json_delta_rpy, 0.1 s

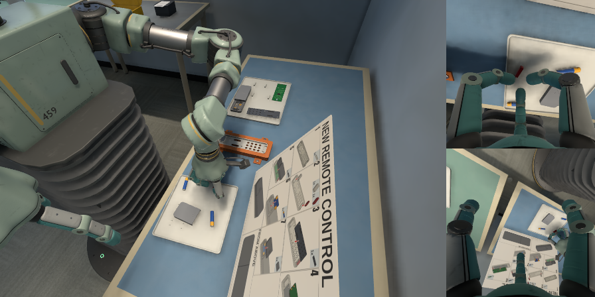R 374 -255 293, 0 0 -100, 0 100 0, 142, tips 0 -82 147, 71 41 147, -71 41 147. L 451 51 32, 0 0 -100, 72 -70 0, 22, tips 0 19 133, 16 -9 132, -17 -10 132. Base. Camera 647 -253 598, -30 59 -75, 92 39 -6

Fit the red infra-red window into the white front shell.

{"left": {"position": {"x": 0.3, "y": 0.4, "z": -4.6}, "rotation": {"roll": 0.0, "pitch": 0.1, "yaw": -0.2}}}
